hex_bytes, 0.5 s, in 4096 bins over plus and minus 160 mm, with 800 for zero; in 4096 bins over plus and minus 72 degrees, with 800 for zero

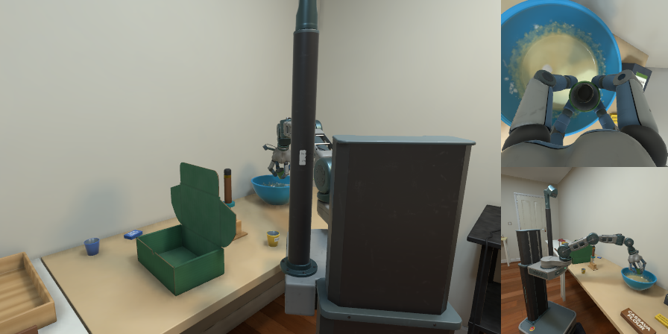R 161 344 1547, -1 90 45, 94 -14 31, 41, tips 0 -30 157, 30 0 157, 0 30 157, -30 0 157. Base. Camera 504, 0 20 98, 100 0 0

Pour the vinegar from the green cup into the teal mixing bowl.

8F485D8CE78287021FD5A8008008008008008007F37FD8007FE80080E800800800
